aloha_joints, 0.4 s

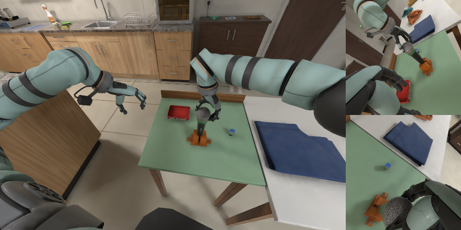R joints 111 13 -91 59 -112 112 -58, 516 78 203, 1 41 -91, -4 -91 -41, 50, tips 13 9 105, 19 71 105, 4 72 105. L joints 10 87 16 128 123 -82 23, 385 304 273, 0 0 -100, -73 68 0, 48, tips 12 -9 104, 18 -69 105, 4 -70 105. Torso joints 238. Base. Camera 141 35 583, 62 30 -73, 39 -92 -5
[0.179, 1.524, 0.281, 2.236, 2.149, -1.427, 0.397, 0.59, 0.012, -0.009, 0.104, 0.018, -0.069, 0.105, 0.004, -0.070, 0.105, 1.936, 0.231, -1.581, 1.032, -1.952, 1.962, -1.018, 0.62, 0.013, 0.009, 0.105, 0.019, 0.071, 0.105, 0.004, 0.072, 0.105, 0.238, 0.000, 0.000, 0.000]

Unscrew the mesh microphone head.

[0.176, 1.525, 0.287, 2.238, 2.151, -1.429, 0.399, 0.60, 0.012, -0.009, 0.104, 0.018, -0.069, 0.105, 0.004, -0.069, 0.105, 1.946, 0.295, -1.597, 1.146, -1.977, 1.761, -1.693, 0.44, 0.013, 0.033, 0.101, 0.017, 0.054, 0.104, 0.003, 0.062, 0.104, 0.238, 0.000, 0.000, 0.000]
